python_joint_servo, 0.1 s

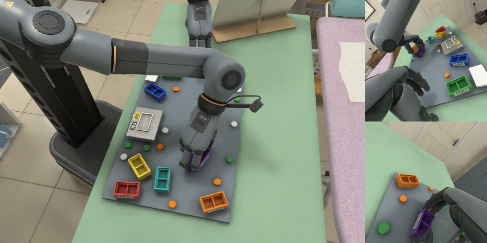R joints 69 7 -76 36 52 -100 140, 659 -112 35, 0 0 -100, -9 -100 0, 53, tips 17 13 123, 27 83 125, 6 83 125, -13 40 65. L joints 27 74 -49 128 60 -44 8, 486 159 88, 0 0 -100, -62 79 0, 49, tips 17 -14 124, 27 -80 125, 6 -80 124, -13 -40 66. Torso joints 727. Base. Camera 800 -404 674, -30 46 -83, 86 52 -2
right.servo_j([1.207, 0.117, -1.325, 0.635, 0.911, -1.745, 2.443])
right.gripper.move(0.053)
right.move_thumb(0.017, 0.013, 0.123)
right.move_index(0.027, 0.083, 0.125)
right.move_middle(0.006, 0.083, 0.125)
right.move_ring(-0.013, 0.040, 0.065)
left.servo_j([0.472, 1.284, -0.863, 2.226, 1.054, -0.763, 0.137])
left.gripper.move(0.049)
left.move_thumb(0.017, -0.014, 0.124)
left.move_index(0.027, -0.080, 0.125)
left.move_middle(0.006, -0.080, 0.124)
left.move_ring(-0.013, -0.040, 0.066)
torso.move(0.727)
base.move(0.000, 0.000, 0.000)

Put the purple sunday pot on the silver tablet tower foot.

right.servo_j([1.208, 0.122, -1.322, 0.643, 0.910, -1.751, 2.444])
right.gripper.move(0.037)
right.move_thumb(0.020, 0.052, 0.113)
right.move_index(0.025, 0.063, 0.122)
right.move_middle(0.006, 0.064, 0.120)
right.move_ring(-0.013, 0.040, 0.062)
left.move_thumb(0.017, -0.015, 0.124)
left.move_index(0.027, -0.079, 0.124)
left.move_middle(0.006, -0.079, 0.125)
left.move_ring(-0.013, -0.040, 0.067)
